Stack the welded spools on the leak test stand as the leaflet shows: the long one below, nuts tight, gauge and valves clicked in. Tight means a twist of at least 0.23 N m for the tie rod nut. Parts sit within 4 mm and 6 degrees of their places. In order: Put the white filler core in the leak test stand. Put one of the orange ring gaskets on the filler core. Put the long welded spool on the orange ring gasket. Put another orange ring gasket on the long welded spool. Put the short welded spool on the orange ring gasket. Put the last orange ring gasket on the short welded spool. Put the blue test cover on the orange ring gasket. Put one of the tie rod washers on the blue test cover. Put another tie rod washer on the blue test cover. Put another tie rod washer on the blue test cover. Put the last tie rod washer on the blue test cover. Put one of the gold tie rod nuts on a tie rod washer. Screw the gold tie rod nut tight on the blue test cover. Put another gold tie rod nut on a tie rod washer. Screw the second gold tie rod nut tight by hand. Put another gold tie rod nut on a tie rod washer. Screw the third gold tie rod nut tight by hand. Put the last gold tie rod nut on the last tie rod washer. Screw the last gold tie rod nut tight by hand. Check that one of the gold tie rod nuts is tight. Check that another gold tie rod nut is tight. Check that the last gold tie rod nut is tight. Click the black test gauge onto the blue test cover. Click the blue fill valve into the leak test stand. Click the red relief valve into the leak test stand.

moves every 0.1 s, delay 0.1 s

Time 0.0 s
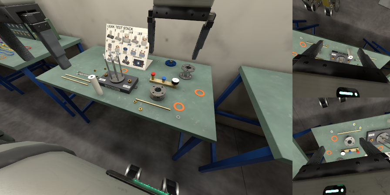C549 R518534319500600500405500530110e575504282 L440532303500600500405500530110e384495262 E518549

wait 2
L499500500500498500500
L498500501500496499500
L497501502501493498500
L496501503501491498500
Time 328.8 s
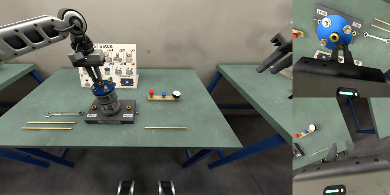C546 R597544321505597526598500481029e628522251 L444569341500600500400500496016e397526288 E500546

L500500499500510500500
hold
hold
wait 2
L500500500500502501514
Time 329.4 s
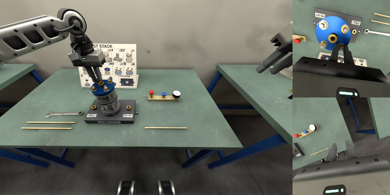C546 R597544321505597526598500481029e628522251 L444569341500600500400500506016e397526288 E500546

L500500500500502500510
hold
hold
hold
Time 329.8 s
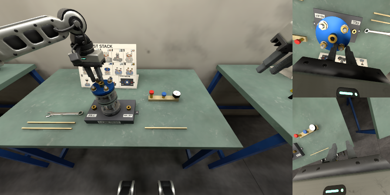C546 R597544321505597526598500481029e628522251 L444569341500600500400500508026e397526288 E500546

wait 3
L500491500
L501483499500498500500
L507483493500486500500e502488500
L513487487500473501500
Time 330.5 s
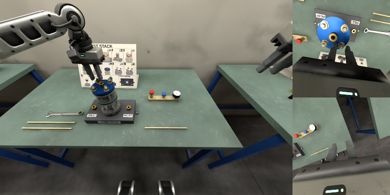C546 R597544321505597526598500481029e628522251 L444565341500600500400500503026e397523288 E500546

L519493481500461501500
L522498477500453500500
L522501477500454499500
L519504481500460500500
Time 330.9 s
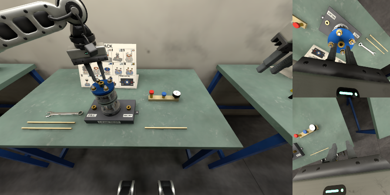C546 R597544321505597526598500481029e627522251 L452562333499600500412499453026e398521288 E500546

L511510488500475500500
L504514496500490500500
L500514499
L500512500
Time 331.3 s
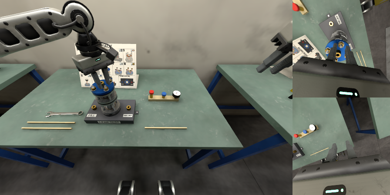C546 R597544321505597526598500481029e627522251 L457566328499600500437500422026e398522288 E500546

L500507500
L500502500500500499474
hold
hold
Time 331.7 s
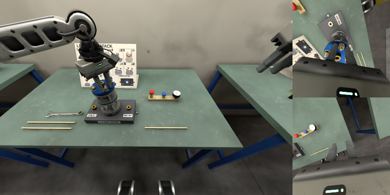C546 R597544321505597526598500481029e628522251 L457569328500600500437500422016e398523288 E500546

hold
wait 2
L499500500500505501500
L499500500500510501500
L499500500500512500500
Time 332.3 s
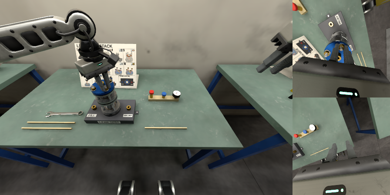C546 R597544321505597526598500481029e627522251 L457569328500600500435500424016e398524288 E500546

L499500499500512500500
hold
L499500499499505501500
hold
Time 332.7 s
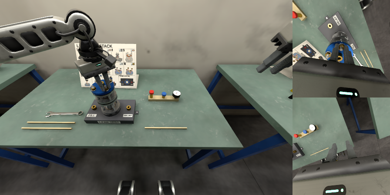C546 R597544321505597526598500481029e627522251 L457569328500600500427500432016e397524288 E500546

hold
L499500499500502500500
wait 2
L500500500500500500500
hold
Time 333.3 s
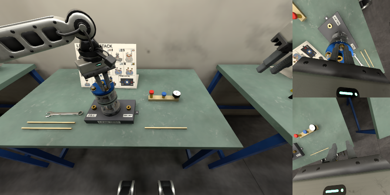C546 R597544321505597526598500481029e627522251 L457569328500600500426500432016e398524288 E500546

hold
hold
L500500500500501500515
L500500500500501500510
hold
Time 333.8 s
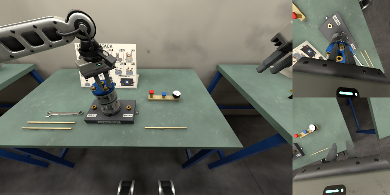C546 R597544321505597526598500481029e628522251 L457569328500600500426500432031e398524288 E500546

L500500500500500500500
hold
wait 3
L499490499500501500500
L498482499
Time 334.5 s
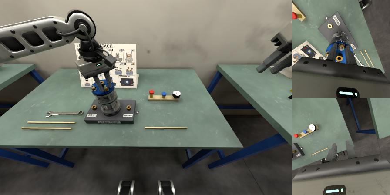C546 R597544321505597526598500481029e628522251 L457569328500600500426500433026e398523288 E500546

L489483500500495500500
L478489501500489501500
L472495501500486500500
L471501500500486500500
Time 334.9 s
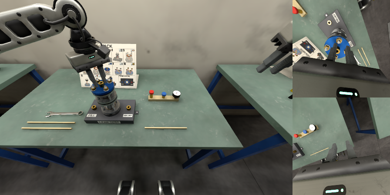C546 R597544321505597526598500481029e627522251 L452562328500600500431500427026e395522286 E500546

L481509500500491500500
L493515500500496500500
L498515500
L500512500
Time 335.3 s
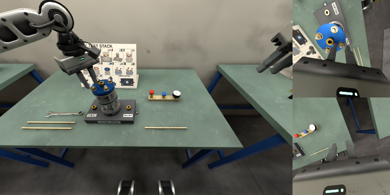C546 R597544321505597526598500481029e628522251 L444566328500600500442500418026e390524281 E500546

L500507500
hold
hold
L500499500500500500474
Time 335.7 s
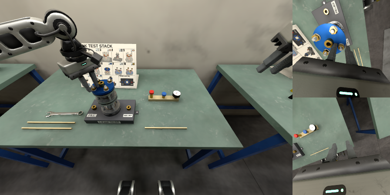C546 R597544321505597526598500481029e628522251 L444569328500600500442500418026e390525281 E500546

hold
hold
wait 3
L500500500500505500500
L500500500500509500500
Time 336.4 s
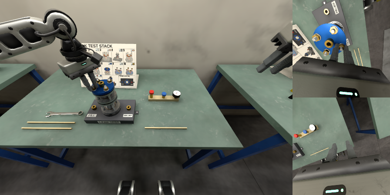C546 R597544321505597526598500481029e627522251 L444569328500600500442500418016e390525281 E500546

L500500500500512500500
L500500500500513501500
hold
L500500499500504500500
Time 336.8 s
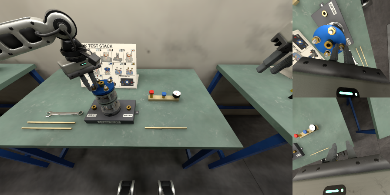C546 R597544321505597526598500481029e628522251 L444569328499600500432500427017e390525281 E500546

hold
hold
hold
L500500499499502500514
L500500499499502500509
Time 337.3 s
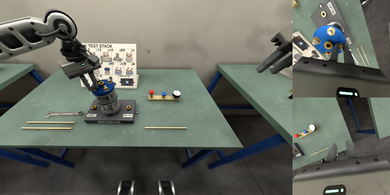C546 R597544321505597526598500481029e627522251 L444569328500600500431500428017e390525281 E500546

hold
hold
hold
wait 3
L500491500
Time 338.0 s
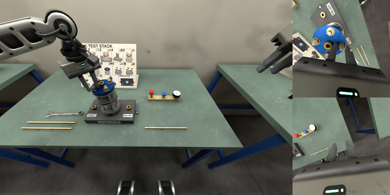C546 R597544321505597526598500481029e628522251 L444569328499600500430499429026e390525281 E500546

L501483501500499500500
L507483507500495500500
L514488513500491500500
L520493520501487500500e520491517
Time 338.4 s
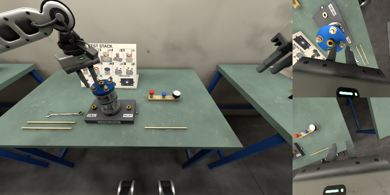C546 R597544321505597526598500481029e628522251 L446563330499600499434499425026e394523285 E500546

L523498523501485499500
L523502522500485499500
L520505519500487500500
L512510512501492500500
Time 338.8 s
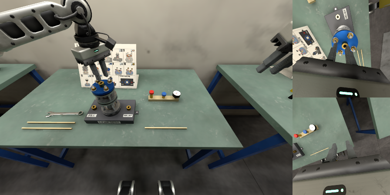C546 R597544321505597526598500481029e628522251 L454562338500600500449500414026e402521291 E500546

L504514504
L500514500
L499511500
L500507500
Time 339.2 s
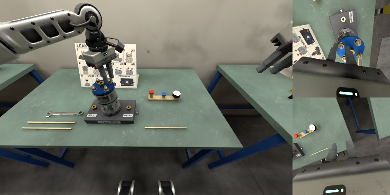C546 R597544321505597526598500481029e628522251 L457567341500600500456500410026e405523293 E500546

hold
hold
L500499500500500500474
hold
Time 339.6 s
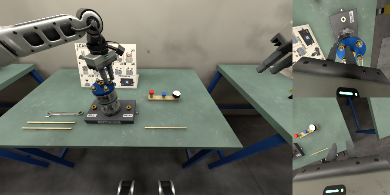C546 R597544321505597526598500481029e628522251 L457569341500600501456501410023e404524293 E500546

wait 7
L500499501
hold
hold
L500499501500504500500
L500499501500508500500
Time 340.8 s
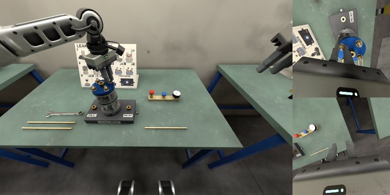C546 R597544321505597526598500481029e628522251 L457569341500600500455500411016e404524293 E500546

L500499501500510500500
L500499501500510500500
L500499501501507500500
hold
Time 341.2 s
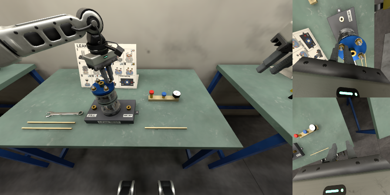C546 R597544321505597526598500481029e628522251 L457569341500600500446500416016e404524293 E500546

hold
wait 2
L501499501500502500515
L501499501500502500510
hold
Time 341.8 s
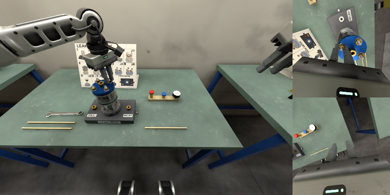C546 R597544321505597526598500481029e628522251 L457569341500600500446500416016e405524293 E500546

hold
hold
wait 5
L499501499
hold
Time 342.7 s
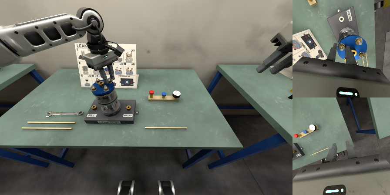C546 R597544321505597526598500481029e628522251 L458569342500600500444500417026e405524293 E500546

hold
hold
R498510501500504500540 L500494500
R495520502501510500540 L499488500
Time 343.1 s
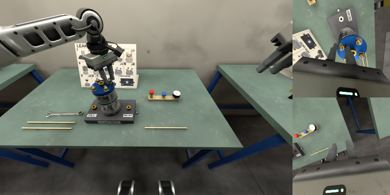C546 R597544321505596526598500480029e628522251 L457569341500600500444500417026e404524293 E500546

R493530503502519499536 L497480498500496500500
R492537503502529499500 L492474496500490499500
R492535502503536498500 L484472493499480498500
R494529502503541498500 L476475490498469497500
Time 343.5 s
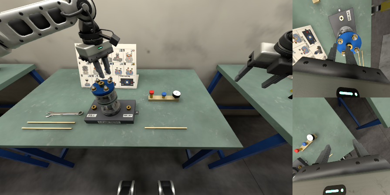C546 R594558322515596524585500448071e627524252 L455559340501600500454501411026e403521292 E500546

R495526501503544497500 L472479488499462496500
R494526500502544497500e489497527 L471483488500459495500e474495476
R494526500502544497500e487497529 L470485488500458495500e475495474
R494525500501545496500 L469487487500457495500e475498472
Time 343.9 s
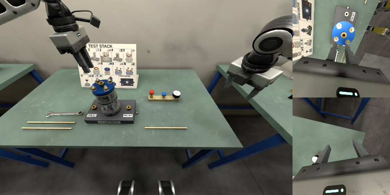C546 R591572323534594509527500404071e622524265 L441550334509600503519501402026e391517281 E500546

R492525500500544496500 L468490487501457496500
R491525500500544496500 L467492488502457496500
R490525500499544496500 L466493488503457496500
R488525500499544497500e482501523 L465495488504457497500
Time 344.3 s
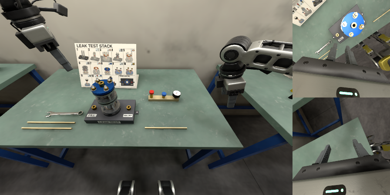C546 R588582323538592487469499405071e617526275 L428546329511599511570500428026e383518271 E500546

R486523502499544497500e482499521 L465497488504457498500
R484520505498544497500 L464497487504458498500
R481516508497544498500 L464498487504460499500
R479510512497544498500 L467499488503464500500
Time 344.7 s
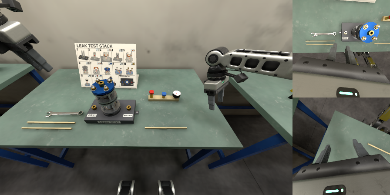C546 R581591324524589461416499446071e608528285 L412544323503597523599500485026e376521257 E500546

R478501515497543499500 L474500490502474500500
R478494517497543500500 L483500494501485500500
R479491519497544500500e489501508 L492500497500493500500e499502497
R479491521496544500500e492500506 L498500499e500498499
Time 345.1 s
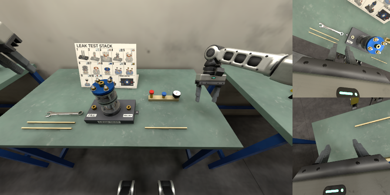C546 R570591332490586450402500519071e600532292 L402544320495597525598500520026e373523249 E500546

R478492523497544501500e496502503
R478496524497544502500e501504499
R478500525498544503500
R479504525498544503500
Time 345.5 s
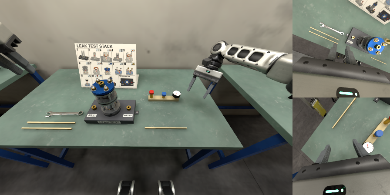C546 R560588342457583464436500576071e600534292 L402544319495597525598500520026e373523249 E500546

R480507525499543503500
R481511525499544503500
R482514525500544504500
R484516524501543504500
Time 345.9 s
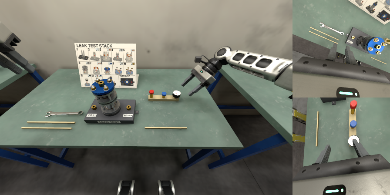C546 R553592352441580493489501599071e604536289 L402544319495597525598500520026e373523249 E500546

R486517522501540503500
R488517519502535503500
R492514513502524502500e503498497
R496509506501512501500
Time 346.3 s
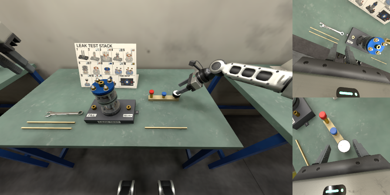C546 R547599361442577528544501590071e609539284 L402544319495597525598500520026e373523249 E500546

R498503502501504500500
hold
hold
R500500499500500500500
hold
